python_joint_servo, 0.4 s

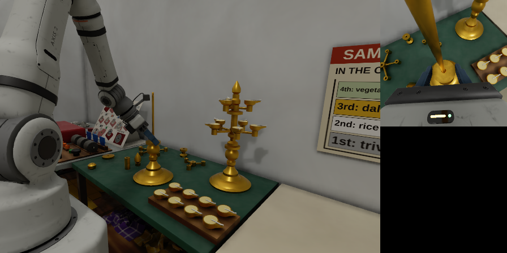R joints -33 18 132 -78 35 130, 502 137 158, 57 -30 -77, -47 -88 0, 57. Torso joints 449. Camera -26 -439 369, 78 59 -20, 61 -79 3
arm.servo_j([-0.575, 0.306, 2.307, -1.366, 0.610, 2.262])
arm.gripper.move(0.057)
torso.move(0.449)

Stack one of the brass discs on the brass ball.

arm.servo_j([-0.575, 0.306, 2.307, -1.365, 0.610, 2.260])
arm.gripper.move(0.072)
